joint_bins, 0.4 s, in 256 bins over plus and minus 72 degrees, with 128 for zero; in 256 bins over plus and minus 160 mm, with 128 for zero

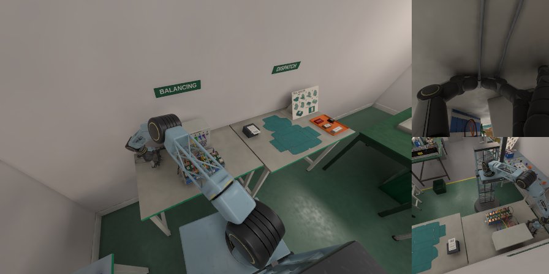R joints -22 72 18 66 -43 65 74, 771 320 7, 0 -42 -91, 95 -29 13, 5, tips 0 -17 157, 30 117 164, 0 11 160, -30 118 163. Torso joints 600. Camera 17 177 954, 67 -23 -71, -33 -94 0

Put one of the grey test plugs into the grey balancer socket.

129 125 129 131 128 128 128 0 128 129 127 128 125 130 128 125 127 128 126 130 128
